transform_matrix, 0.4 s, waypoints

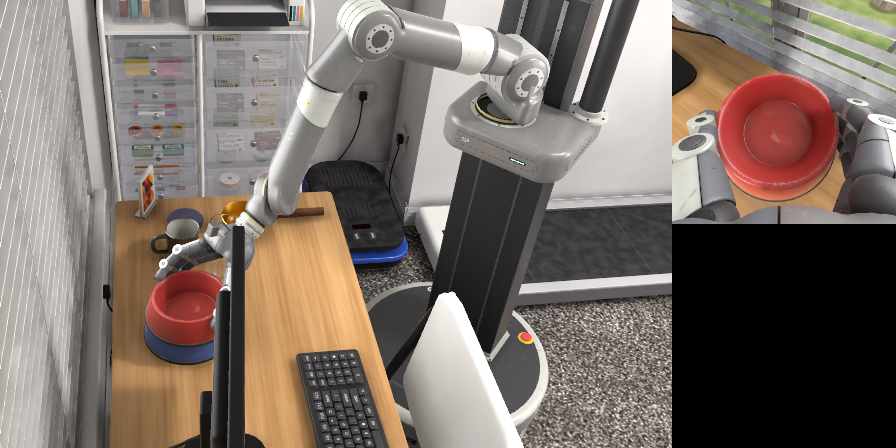R 727 -340 103, 77 -19 -60, -24 -97 0, 152, tips 0 -99 172, 30 69 179, 0 80 177, -30 87 176. Camera 1618 500 1310, -67 -39 -63, -56 82 9
matrix: 0.586 -0.243 0.773 0.727 -0.147 -0.970 -0.194 -0.340 0.797 0.000 -0.604 0.103; gripper: 0.152; thumb: 0.000 -0.099 0.172; index: 0.030 0.069 0.179; middle: 0.000 0.080 0.177; ring: -0.030 0.087 0.176

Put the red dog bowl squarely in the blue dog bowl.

matrix: 0.585 -0.243 0.774 0.727 -0.147 -0.970 -0.194 -0.340 0.798 -0.001 -0.603 0.070; gripper: 0.140; thumb: 0.000 -0.075 0.181; index: 0.030 0.062 0.180; middle: 0.000 0.060 0.180; ring: -0.030 0.061 0.181
